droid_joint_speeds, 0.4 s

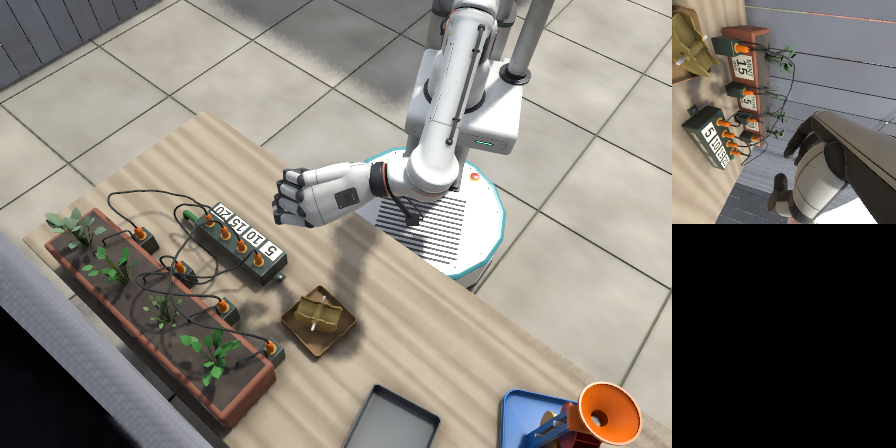R joints 3 24 100 -104 80 27, 618 -284 258, -42 -78 -46, 87 -50 6, 17, tips 24 40 155, 24 93 157, 9 62 105, -14 57 94, -30 56 85. Torso joints 475. Base. Camera 1199 -40 1086, -53 -13 -83, -26 96 1

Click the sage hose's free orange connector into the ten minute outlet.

[-0.04, -0.13, 0.15, 0.00, 0.03, 0.01, 0.88, 0.000, 0.000, 0.000, 0.000, 0.000, 0.000, 0.000, 0.000, 0.000, 0.000, 0.000, 0.000, 0.000, 0.000, 0.000, 0.000, 0.000, 0.000, 0.000]
